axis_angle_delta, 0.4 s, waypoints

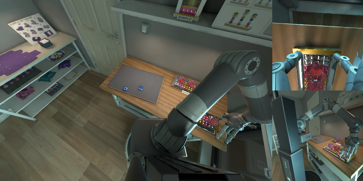R 163 -523 58, 0 0 -100, -88 47 1, 92, tips 0 -58 176, 30 125 157, 0 57 179, -30 123 159. Camera 9 155 823, 53 0 -85, 1 -100 0

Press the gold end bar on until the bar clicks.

position: -0.6 2.6 8.3; rotation: -0.60 -0.79 0.13 0.5; gripper: 9.2; thumb: 0.0 -0.1 0.0; index: 0.0 0.0 0.0; middle: 0.0 -0.1 -0.1; ring: 0.0 0.2 -0.2
